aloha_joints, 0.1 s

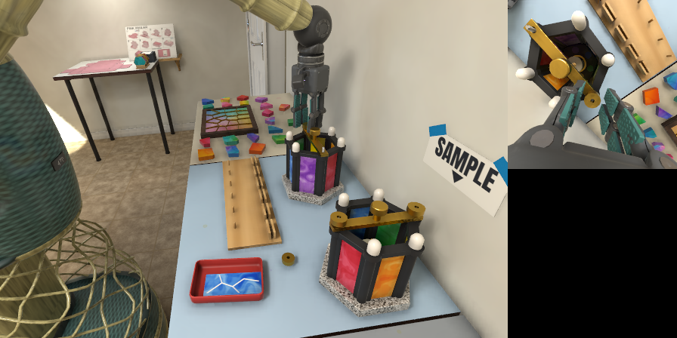R joints 137 -10 14 75 -3 -62 163, 860 14 171, 0 0 -100, -58 82 0, 36. Torso joints 500. Camera 650 -689 480, 7 84 -53, 99 -11 -5
[2.396, -0.173, 0.247, 1.308, -0.050, -1.076, 2.850, 0.32, 0.500]

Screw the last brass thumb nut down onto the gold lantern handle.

[2.404, -0.174, 0.247, 1.304, -0.047, -1.087, 2.850, 0.32, 0.500]
